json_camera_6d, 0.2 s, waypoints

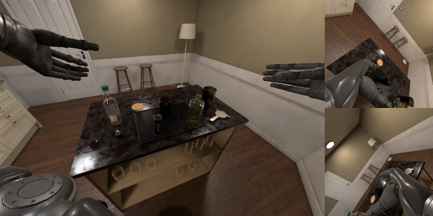R 271 -87 259, -83 -21 52, 56 -39 74, 96, tips 15 -12 123, 21 106 124, 4 106 125, -13 107 122, -28 104 102. L -204 -137 295, 69 -9 72, 71 -11 -70, 96, tips 15 12 123, 21 -106 124, 4 -106 125, -13 -107 122, -28 -104 102. Camera 539, 0 -80 -60
{"right": {"position": [0.271, -0.087, 0.259], "rotation": [-0.044, -0.898, -0.437, 0.556, -0.385, 0.737], "gripper": 0.096, "thumb": [0.015, -0.012, 0.123], "index": [0.021, 0.106, 0.124], "middle": [0.004, 0.106, 0.125], "ring": [-0.013, 0.107, 0.122], "little": [-0.028, 0.104, 0.102]}, "left": {"position": [-0.204, -0.137, 0.295], "rotation": [-0.139, -0.990, 0.012, 0.708, -0.108, -0.698], "gripper": 0.096, "thumb": [0.015, 0.012, 0.123], "index": [0.021, -0.106, 0.124], "middle": [0.004, -0.106, 0.125], "ring": [-0.013, -0.107, 0.122], "little": [-0.028, -0.104, 0.102]}}

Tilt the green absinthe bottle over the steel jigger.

{"right": {"position": [0.271, -0.087, 0.259], "rotation": [-0.044, -0.899, -0.436, 0.556, -0.385, 0.737], "gripper": 0.096, "thumb": [0.015, -0.012, 0.123], "index": [0.021, 0.106, 0.124], "middle": [0.004, 0.106, 0.125], "ring": [-0.013, 0.107, 0.122], "little": [-0.028, 0.104, 0.102]}, "left": {"position": [-0.198, -0.131, 0.297], "rotation": [-0.199, -0.955, 0.218, 0.535, -0.292, -0.793], "gripper": 0.096, "thumb": [0.015, 0.012, 0.123], "index": [0.021, -0.106, 0.124], "middle": [0.004, -0.106, 0.125], "ring": [-0.013, -0.107, 0.122], "little": [-0.028, -0.104, 0.102]}}
